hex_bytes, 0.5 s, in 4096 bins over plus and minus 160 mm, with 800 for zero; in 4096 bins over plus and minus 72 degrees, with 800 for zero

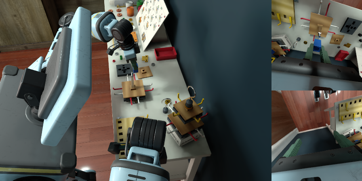R 13 654 266, 0 100 0, -13 0 99, 110. L -30 763 838, 22 98 3, -12 0 99, 23. Base. Camera 1837, -3 75 66, 100 3 0

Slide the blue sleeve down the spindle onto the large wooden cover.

8008008008008008000008B6823810800800800FF1800800800
